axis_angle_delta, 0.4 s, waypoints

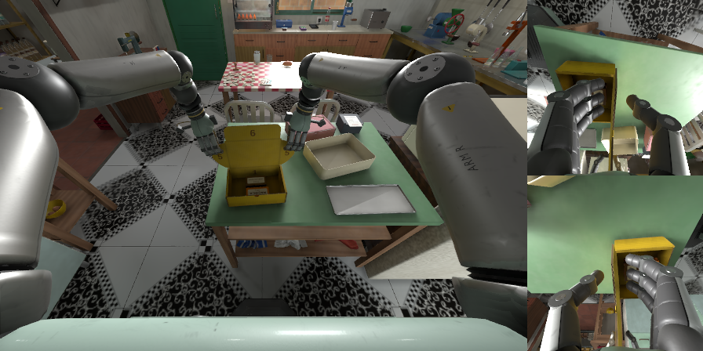R 709 -111 202, 0 20 -98, -100 -8 -2, 33, tips 0 -26 145, 23 24 147, 0 24 146, -23 24 146. L 685 192 202, 3 -21 -98, 100 8 2, 32, tips 0 26 145, 23 -24 147, 0 -24 147, -23 -24 147. Base. Head 0 49. Camera 135 0 661, 66 0 -75, 0 -100 0

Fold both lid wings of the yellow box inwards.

right position: -0.1 0.2 -0.9; rotation: 0.51 -0.34 -0.79 0.5; gripper: 2.0; thumb: 0.0 0.7 0.0; index: 0.0 -0.8 0.0; middle: 0.0 -0.6 0.0; ring: 0.0 -0.8 0.0
left position: 0.0 -0.2 -0.9; rotation: -0.57 0.19 0.80 0.9; gripper: 1.8; thumb: 0.0 -0.7 0.0; index: 0.0 0.8 0.0; middle: 0.0 0.8 0.0; ring: 0.0 0.8 0.0
base: 0.0 0.0 0.0
head: 0.1 0.0
